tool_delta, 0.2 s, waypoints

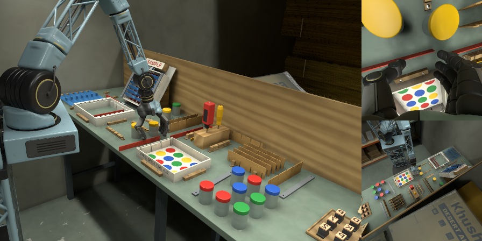R -98 614 1370, 18 98 9, 89 -20 40, 75, tips 0 -52 176, 30 45 178, 0 46 178, -30 45 178. Base. Camera 672, 2 37 93, 100 -6 0

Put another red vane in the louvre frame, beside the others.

R500499508497500500504t500496501i500499500m500500500r500500500 B500500500
